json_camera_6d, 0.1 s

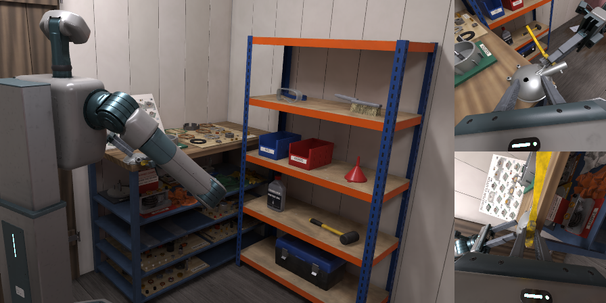R -393 49 1890, -55 3 83, 31 94 17, 21. L -488 3 1945, 73 62 30, 15 28 -95, 57. Base. Camera 1470, 4 -96 -28
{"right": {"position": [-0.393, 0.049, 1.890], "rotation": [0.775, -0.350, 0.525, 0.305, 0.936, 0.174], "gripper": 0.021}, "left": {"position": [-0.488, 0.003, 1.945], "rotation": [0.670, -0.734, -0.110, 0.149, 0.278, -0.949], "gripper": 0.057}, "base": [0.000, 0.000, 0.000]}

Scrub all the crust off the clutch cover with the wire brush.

{"right": {"position": [-0.384, 0.045, 1.901], "rotation": [0.780, -0.351, 0.518, 0.306, 0.936, 0.174], "gripper": 0.000}, "left": {"position": [-0.488, 0.017, 1.948], "rotation": [0.689, -0.717, -0.101, 0.148, 0.275, -0.950], "gripper": 0.058}, "base": [0.000, 0.000, 0.000]}
